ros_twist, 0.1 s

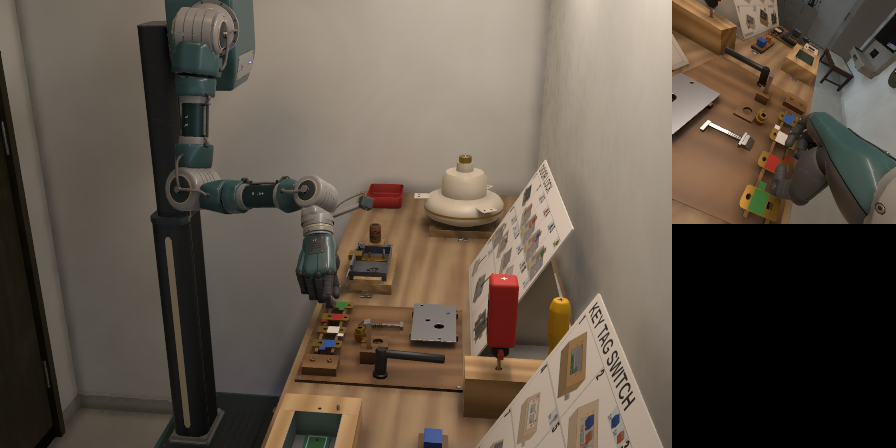R 397 -482 42, 19 -3 -98, -1 -100 3, 15, tips 17 26 107, 17 68 108, 6 44 74, -10 40 66, -21 39 60. Base. Camera 611 -1783 693, -15 93 -35, 99 15 -2

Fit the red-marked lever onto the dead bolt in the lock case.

twist: {linear: {x: -0.019, y: 0.011, z: -0.106}, angular: {x: -0.06, y: 0.03, z: -0.10}}
gripper: {position: 0.015}
thumb: {thumb_x: 0.000, thumb_y: 0.000, thumb_z: 0.000}
index: {index_x: 0.000, index_y: 0.000, index_z: 0.000}
middle: {middle_x: 0.000, middle_y: 0.000, middle_z: 0.000}
ring: {ring_x: 0.000, ring_y: 0.000, ring_z: 0.000}
little: {little_x: 0.000, little_y: 0.000, little_z: 0.000}
cmd_vel: {linear: {x: 0.000, y: 0.000}, angular: {z: 0.00}}
